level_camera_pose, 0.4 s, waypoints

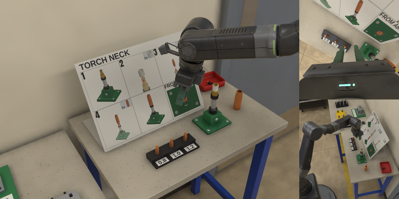R 82 586 794, -16 99 7, 38 -1 93, 30. Camera 1574, -2 60 80, 100 3 0
R521647448484599507538499593030

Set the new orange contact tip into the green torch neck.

R512668431500600500528500596030
